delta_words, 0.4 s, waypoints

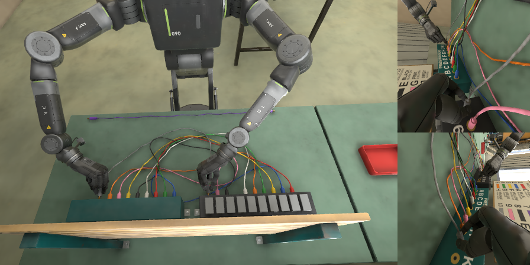R -384 740 187, 5 69 -72, 100 -2 4, 2, tips 15 34 125, 16 57 126, 7 45 62, -10 43 56, -22 42 51. L 13 743 197, 0 70 -71, 100 1 2, 1, tips 15 -36 124, 16 -59 126, 7 -45 63, -10 -43 56, -22 -42 51. Base. Camera 809, -3 87 50, 100 3 0

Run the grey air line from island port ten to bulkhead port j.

R down 7 near 6 ccw 1 close 2t502512497i502488496m500500500r499500500l501499500 L left 1 down 6 near 3 tipaway 0 close 1t502488496i502512496m500500500r500500500l500500500 B500500500
